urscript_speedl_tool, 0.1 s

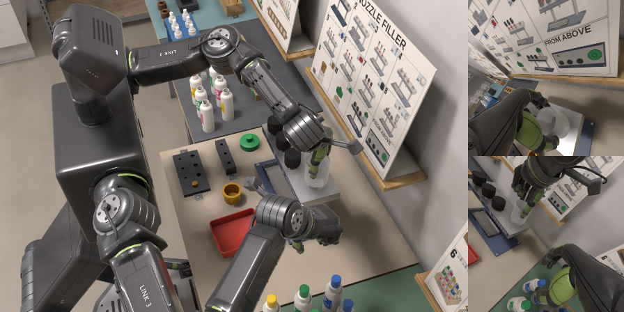R 115 894 570, -1 100 0, 81 1 59, 45, tips 15 17 124, 24 77 125, 7 77 125, -10 40 65, -21 39 59. L 153 897 788, -1 100 0, -39 0 -92, 53, tips 15 -9 124, 24 -77 125, 6 -77 126, -10 -40 66, -21 -39 59. Base. Camera 1151, -4 74 67, 100 5 0

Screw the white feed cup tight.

speedl(in_tool([0.000, 0.000, 0.000, 0.00, 0.00, 0.00]), a=5) # right
rq_move(135) # right
set_thumb([0.000, 0.000, 0.000]) # right
set_index([0.000, 0.000, 0.000]) # right
set_middle([0.000, 0.000, 0.000]) # right
set_ring([0.000, 0.000, 0.000]) # right
set_little([0.000, 0.000, 0.000]) # right
speedl(in_tool([0.000, 0.000, 0.000, 0.03, 0.01, 0.05]), a=5) # left
rq_move(123) # left
set_thumb([-0.002, -0.026, -0.002]) # left
set_index([0.000, 0.000, 0.000]) # left
set_middle([0.001, 0.017, -0.004]) # left
set_ring([0.000, 0.000, 0.000]) # left
set_little([0.000, 0.000, 0.000]) # left
set_base([0.000, 0.000, 0.00])
